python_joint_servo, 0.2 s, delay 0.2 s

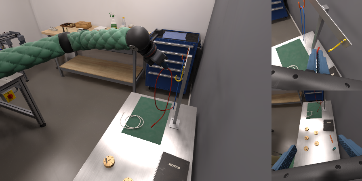R joints 82 26 -49 91 -74 86 -34, 801 33 612, -5 74 -67, 98 15 9, 110. L joints 92 79 -77 98 51 -86 -114, 789 752 481, 46 54 -71, 76 -65 0, 4. Torso joints 802. Camera 885 103 816, -28 75 -60, 94 35 1
right.servo_j([1.439, 0.451, -0.851, 1.593, -1.286, 1.493, -0.587])
right.gripper.move(0.110)
left.servo_j([1.606, 1.372, -1.352, 1.713, 0.883, -1.497, -1.994])
left.gripper.move(0.004)
torso.move(0.802)

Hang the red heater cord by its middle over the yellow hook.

right.servo_j([1.437, 0.450, -0.852, 1.594, -1.287, 1.492, -0.587])
left.servo_j([1.586, 1.348, -1.331, 1.701, 0.872, -1.510, -1.984])
left.gripper.move(0.000)
torso.move(0.803)
